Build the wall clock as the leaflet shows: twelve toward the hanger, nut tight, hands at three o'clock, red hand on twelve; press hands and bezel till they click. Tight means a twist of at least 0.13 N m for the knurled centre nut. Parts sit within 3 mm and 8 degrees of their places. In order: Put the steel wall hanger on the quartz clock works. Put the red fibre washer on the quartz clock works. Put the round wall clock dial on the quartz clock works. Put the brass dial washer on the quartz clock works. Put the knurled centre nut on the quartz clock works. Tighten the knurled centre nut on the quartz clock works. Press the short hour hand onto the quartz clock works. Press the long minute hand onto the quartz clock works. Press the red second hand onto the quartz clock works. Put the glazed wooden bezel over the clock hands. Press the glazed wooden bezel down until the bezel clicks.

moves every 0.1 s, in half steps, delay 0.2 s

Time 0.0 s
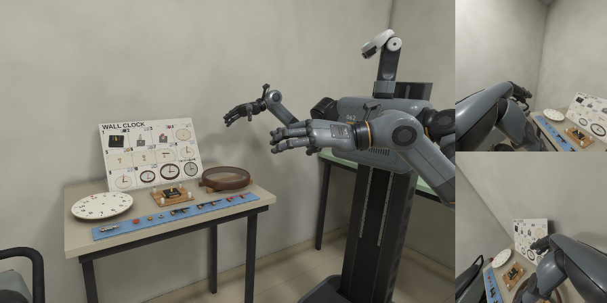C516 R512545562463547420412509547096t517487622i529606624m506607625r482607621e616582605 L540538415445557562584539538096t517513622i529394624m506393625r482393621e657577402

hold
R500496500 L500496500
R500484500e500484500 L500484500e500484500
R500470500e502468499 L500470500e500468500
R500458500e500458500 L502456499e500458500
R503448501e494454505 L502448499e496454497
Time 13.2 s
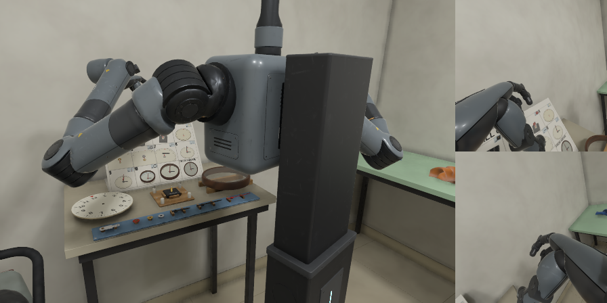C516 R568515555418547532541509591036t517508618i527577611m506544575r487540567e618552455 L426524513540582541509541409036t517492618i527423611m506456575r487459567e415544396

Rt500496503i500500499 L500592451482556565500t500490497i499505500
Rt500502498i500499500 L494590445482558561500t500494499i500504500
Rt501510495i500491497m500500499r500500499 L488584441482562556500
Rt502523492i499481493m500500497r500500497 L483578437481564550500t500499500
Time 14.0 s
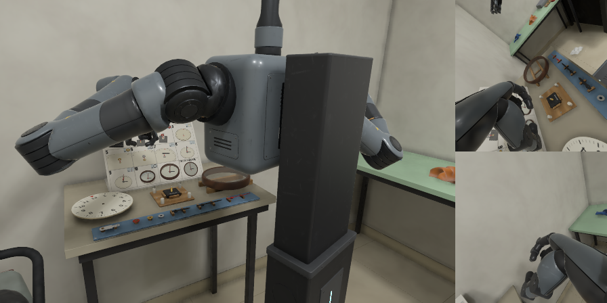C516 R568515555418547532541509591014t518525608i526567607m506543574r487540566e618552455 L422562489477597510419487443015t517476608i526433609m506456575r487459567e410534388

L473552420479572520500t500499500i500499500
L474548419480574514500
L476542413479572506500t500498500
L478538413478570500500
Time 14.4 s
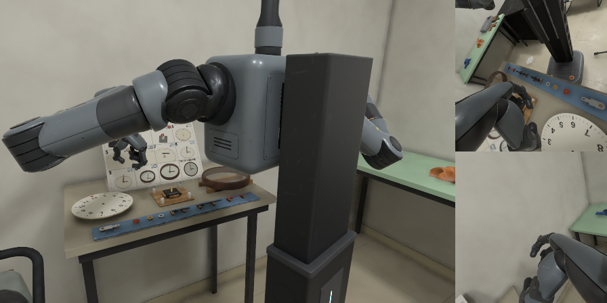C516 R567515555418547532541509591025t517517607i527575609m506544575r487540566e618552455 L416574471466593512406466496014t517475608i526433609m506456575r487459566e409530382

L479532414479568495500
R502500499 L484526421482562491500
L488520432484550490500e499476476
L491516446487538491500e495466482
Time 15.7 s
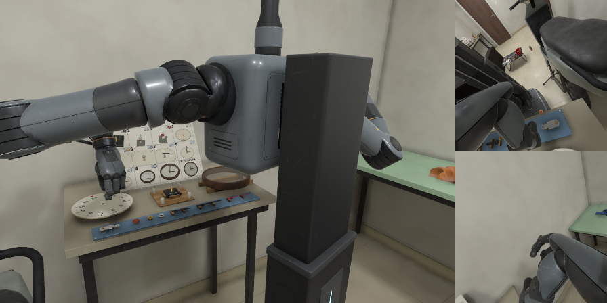C516 R568515555418547532541509591026t517517607i527575609m506544575r487540566e618552454 L411584442484598512432480571013t517474608i526433609m506456575r487459566e409521370

R467496510496496522500e497504511
R455494514493494530500e497506515
R445492515490494541500e496508522
R436490515484494548500e495510525
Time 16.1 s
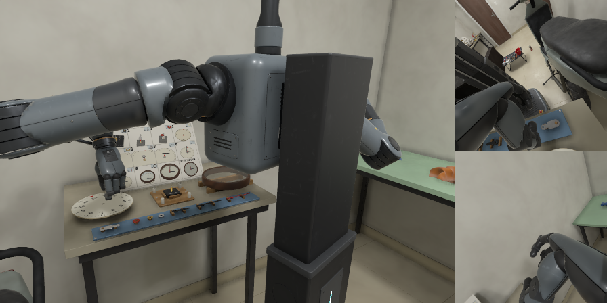C516 R562514557412538529538517591026t517517607i527575609m506544575r487540566e617552456 L411584442484598512432480571013t517474608i526433609m506456575r487459566e409520370

R427486515481492555500e493510530
R421486516475490562500e491510531
R415488514467488568500e489510535 L499500498
R411488514458486571500e489510539
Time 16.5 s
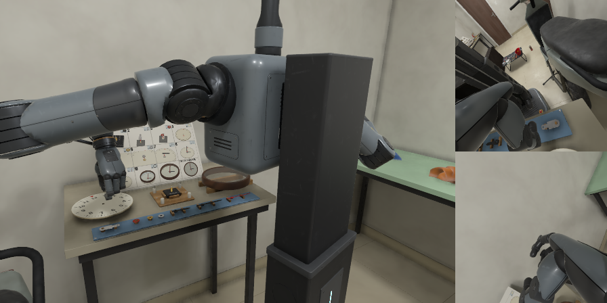C516 R547510559402506521522540589026t517517607i527575609m506544575r487540566e616554462 L411584442484598512432480571013t517474608i526433609m506456575r487459566e409521370

R408492513450486575500e486510543
R407498511442486575500e486510543
R406506510433484575500e483508542 L501500502
R405514508425482574500e482504545
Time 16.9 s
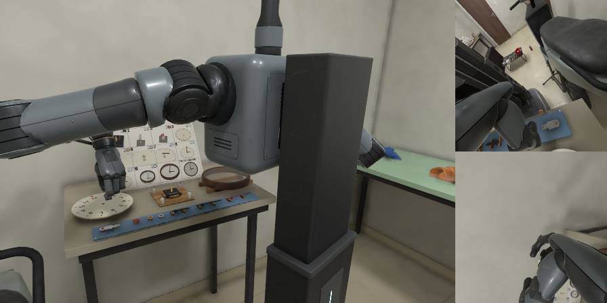C516 R528507562410461518484570570026t517517607i527575609m506544575r487540566e614556470 L411584442484598512432480571013t517474608i526433609m506456575r487459566e409520370

R403526504416480572500e483502547 L500500500
R402534496407478570500e484498548
R402544489402478563500e487494549
R407550480397476557500e489490548
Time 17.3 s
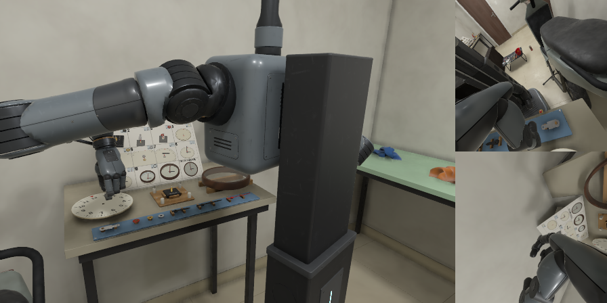C516 R508510565435435540437575519026t517517607i527575609m506544575r487540566e610558480 L411584442484598512432480571013t517474608i526433609m506456575r487459566e409521370

R414558472394478552500e492484547
R422566466391480546500
R429572462390482540500
R438578458391486533500
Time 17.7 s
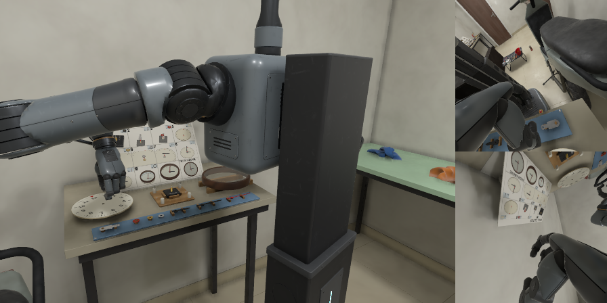C516 R489522561450458576414534462026t517517607i527575609m506544575r487540566e607556490 L411584442484598512432480571013t517474608i526433609m506456575r487459566e409521370

R448586455395490527500e499470543
R459590454396496521500e499470538
R470592455399502518500e499472534
R482592455405508512500e500472531
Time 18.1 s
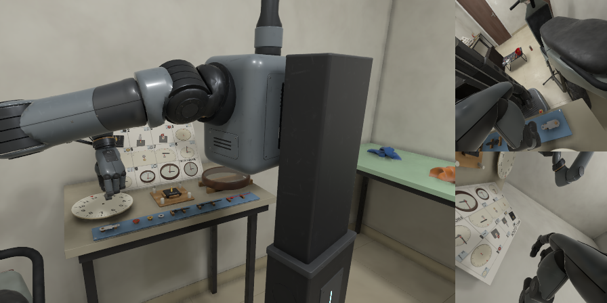C516 R477542553447513584416475451026t517517607i527575609m506544575r487540566e606551499 L411584442484598512432480571013t517474608i526433609m506456575r487459566e409521370

R493592459412512509500e499470530
R499588462420516505500e498472528 L499500498
R507582465427518501500e499474525
R513574469436520499500e500474522 L500500500
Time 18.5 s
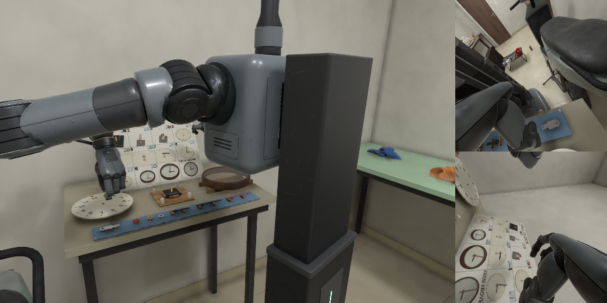C516 R473564543450561561417445487026t517517607i527575609m506544575r487540566e605546506 L411584442484598512432480571013t517474608i526433609m506456575r487459566e409521370

R518566473445522499500e500476518
R519558479454522499500e499480516
R519550484462518497500e500484513
R516538487471516497500e500488509
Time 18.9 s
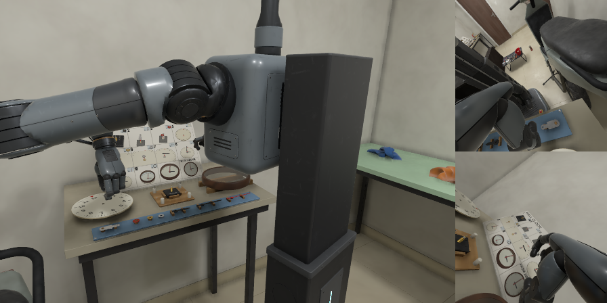C516 R477580536458584535418448525026t517517607i527575609m506544575r487540566e605541510 L411584442484598512432480571013t517474608i526433609m506456575r487459566e409520370

R513528491479512497500e499488507
R511518495486508498500e501490506
R505510497e500494504
Re498500501
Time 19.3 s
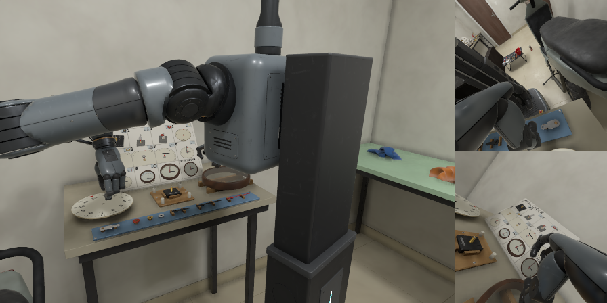C516 R480588533463590522421457544026t517517607i527575609m506544575r487540566e605538512 L411584442484598512432480571013t517474608i526433609m506456575r487459566e409520370

hold
hold
L498518501
L496540502
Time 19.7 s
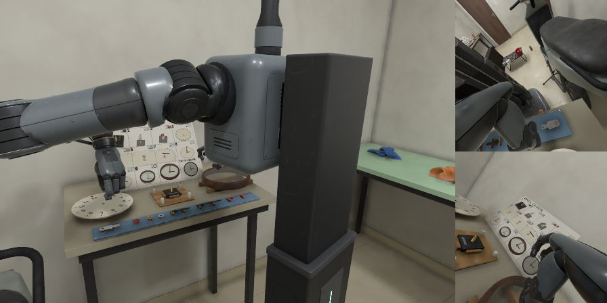C516 R481589533463591521421458545026t517517607i527575609m506544575r487540566e605538512 L411584442484598512432480571013t517474608i526433609m506456575r487459566e409520370

R502500499 L495568503
L492584502
R500500500 L494574501
L496552502
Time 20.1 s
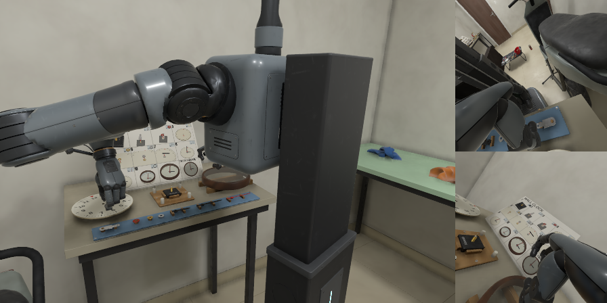C516 R481589533463591521421458545026t517517607i527575609m506544575r487540566e605538512 L410595442484598512432481571013t517474608i526433609m506456575r487459566e409524371

L498526501
R500500500500502500500
hold
hold
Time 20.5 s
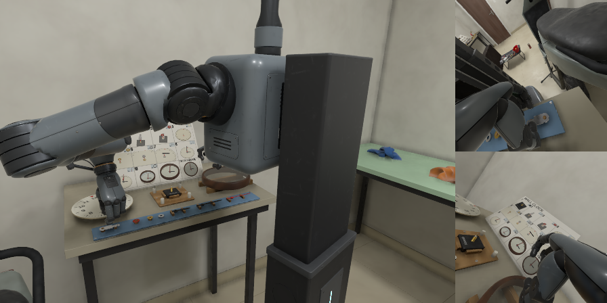C516 R481589533463591521421458545026t517517607i527575609m506544575r487540566e605538512 L409605442484598512432481571013t517474608i526433609m506456575r487459566e411530373

L498508501494502492500
L499520503487502484500
R501500502 L497532504484502481500
L497536504484502481500
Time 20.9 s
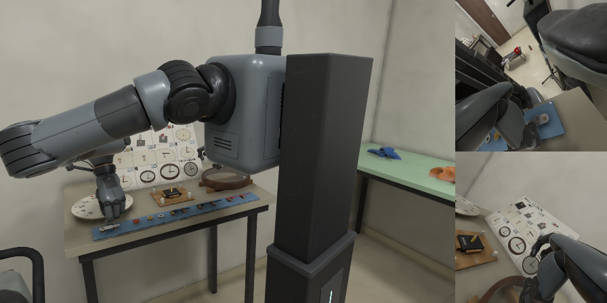C516 R481589533463591522422457545026t517517607i527575609m506544575r487540566e605538512 L409606442488599509432485572013t517474608i526433609m506456575r487459566e411531374

L498528501489502488500
L500514500495502496500t500498500i500503500
L501508497t500496500i500505500
R499500498 Lt500496500
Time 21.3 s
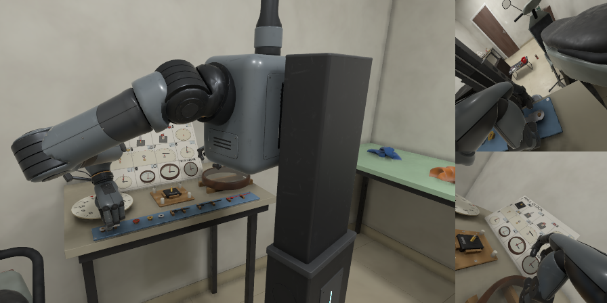C516 R481589533463591521422458546026t517517607i527575609m506544575r487540566e605538512 L409612442500600500432500573013t517474608i526433609m506456575r487459566e411536382

Lt500497500i500505500
Lt500498500i500505500
Lt500498500i500505500
Lt500502500i500501500
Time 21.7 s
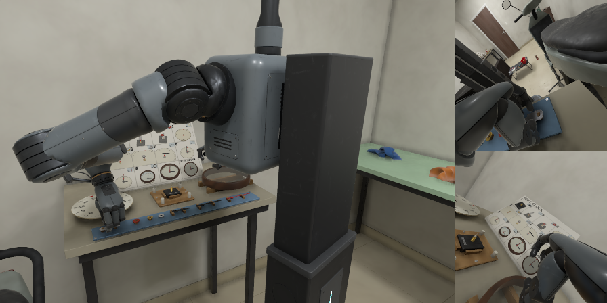C516 R481589533463591521422458546026t517517607i527575609m506544575r487540566e605538512 L409613442500600499432500574006t517470608i525439609m506456575r487459566e411536383

Lt500500499i500502499m500500499r500500499
Lt500498498i500503498m500500497r500500497
L501496502t501496498i500504498
L501486502m500500497r500500497e495488498
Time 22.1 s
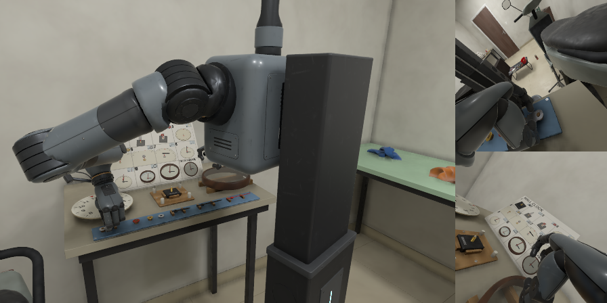C516 R481589533463591522422458545026t517517607i527575609m506544575r487540566e605538512 L409613442499600499432500574006t517471608i525441609m506456574r487459566e411536383

R502498499 L503476505503496501500i500505498m500500497r500500497e489476497
R502498499 L512466523510484502500t500496499m500500497e487468493
L523462545519468502500m500500497r500500497
L538464570530450502500
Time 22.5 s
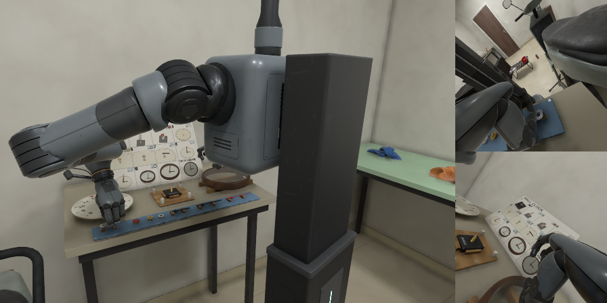C516 R481589533463591521422458545026t517517607i527575609m506544575r487540566e605538512 L409610443499600500431499573006t517471607i525441609m506456571r487459562e410534382

L550470589540438504500m500500497r500499498e510514468
L557474599543430505500
L559478602539426502500
L560482609526426498500
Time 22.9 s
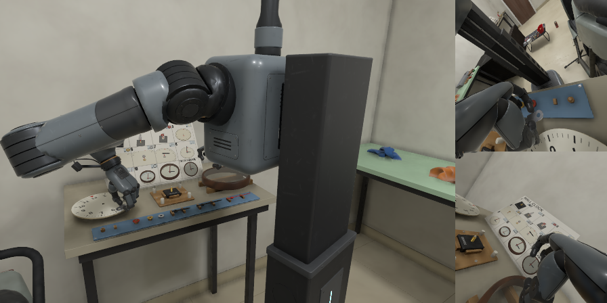C516 R481589533463591521422458546026t517517607i527575609m506544575r487540566e605538512 L418603460490597523409482538006t517471608i525442609m506456567r487459559e410532378

L559490616512426487500
L556498619495424478500
L554504619482424469500
L552506615476428465500
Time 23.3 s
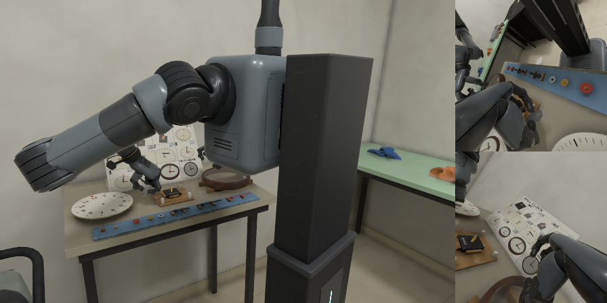C516 R481589532463591522422458545026t517517607i527575609m506544575r487540566e605538512 L429599484479594527403484482006t517471608i525442609m506456566r487458559e413540381

L548508603477434467500
L537506578483450475500
L523504549490466485500
L510502524496482493500
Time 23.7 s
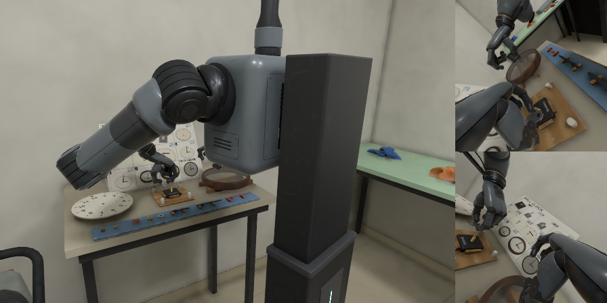C516 R481589533463591522422458546026t517517607i527575609m506544575r487540566e605538512 L440601506495600503422498438006t517471608i525442609m506456566r487458559e419548402

hold
hold
hold
L502502499500502500500
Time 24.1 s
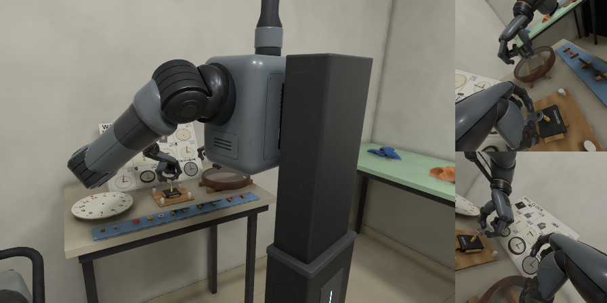C516 R481589533463591522422458545026t517517607i527575609m506544575r487540566e605538512 L442601511500600499429500430006t517471608i525442609m506456566r487458559e421550408

L504506498500504500500
L504510498500506500500
R500500500 L504516498500506500500
L504522500
L503524501i500503499m500500499r500500499
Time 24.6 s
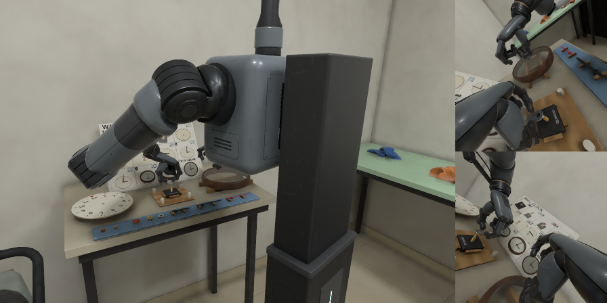C516 R481589533463591521422458545026t517517607i527575609m506544575r487540566e605538512 L443603511500600499427500432006t517471608i525442609m506456566r487458559e422550408

L502524499t501499500i500501500
L499524498t500501500i500499500m500500501r500500501
L499518498t500502500m500500501r500500501
L500512500i500498500
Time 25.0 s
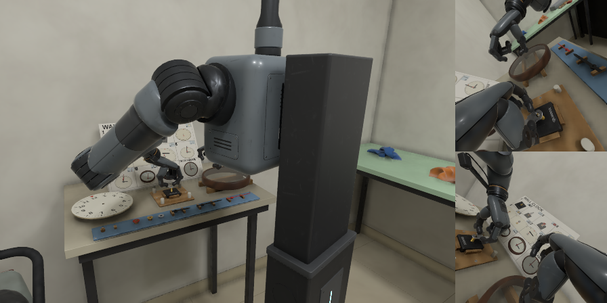C516 R481589533463591521422458545026t517517607i527575609m506544575r487540566e605538512 L443608511500600499426500433006t517471608i525442610m506456566r487458558e423551409

L497506499t500499500i500497500m500500503r500501503
L496502497t501500500i500495500m500500505r500501505
L496500497t501503500i501493500m500500506r500501505
L497498499t500504500m500500505r500500504
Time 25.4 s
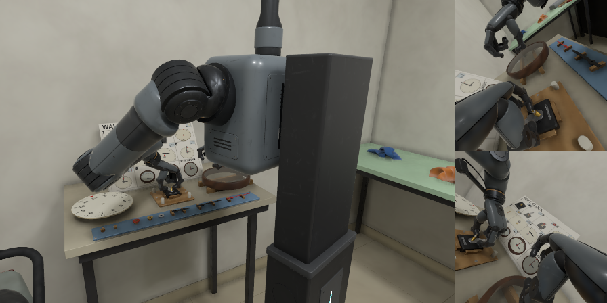C516 R481589533463591521422458545026t517517607i527575609m506544575r487540566e605538512 L443611510500600499426500433008t517472608i525440609m506456567r487459560e424552409

Lt500503500r500500503
L497500499t500501500m500500502
L499500498
Lt500499500m500500501
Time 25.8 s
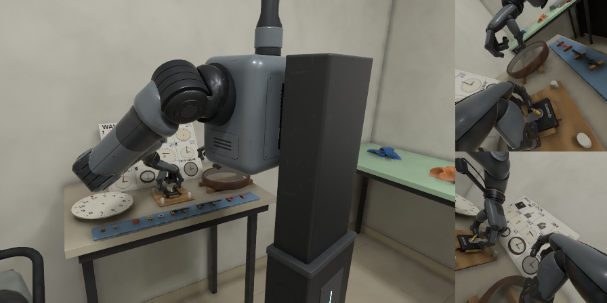C516 R481589533463591521422458545026t517517607i527575609m506544575r487540566e605538512 L442610510500600499426500433014t517475608i526433609m506456573r487459565e423552409

hold
hold
L496500505500502500500t500499500i500501500
L492498511500506500500
L489496519500508500500
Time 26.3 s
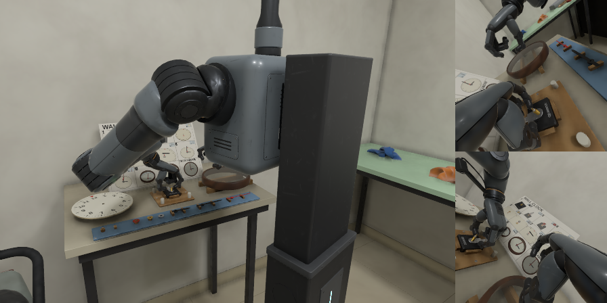C516 R481589533463591521422458545026t517517607i527575609m506544575r487540566e605538512 L442610510500600499426500433013t517474608i526433609m506456575r487459566e423552408

L486498525500510500500
L488502524500510500500
L491504518500508500500
L497506511
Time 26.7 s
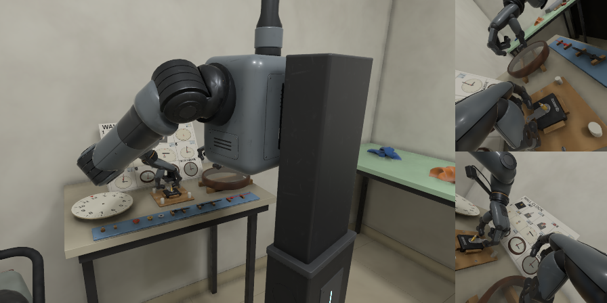C516 R481589533463591522422458545026t517517607i527575609m506544575r487540566e605538512 L439610514500600499422500438012t517474608i526434609m506456575r487459566e424550414

L503506505
L506504504
L508502503
L506500504
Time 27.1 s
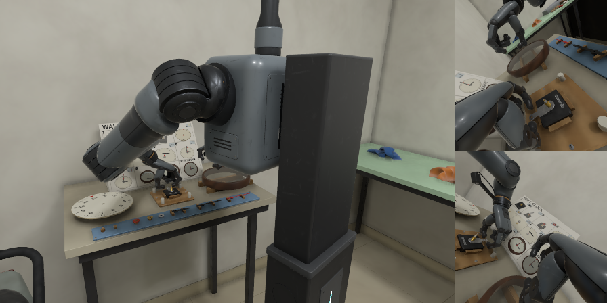C516 R481589533463591522422458545026t517517607i527575609m506544575r487540566e605538512 L439612516500600499420500440012t517474608i526434609m506456575r487459566e425549418

L505500502
hold
hold
hold
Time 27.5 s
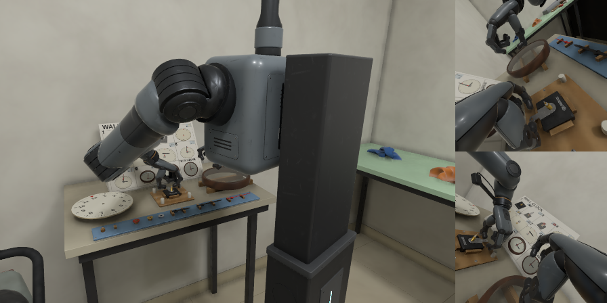C516 R481589533463591521422458545026t517517607i527575609m506544575r487540566e605538512 L440612517500600499420500440012t517474608i526434609m506456575r487459566e426550418

L497498499
L495494498
L492480497
L492466493501500502500
L491456478508496503500
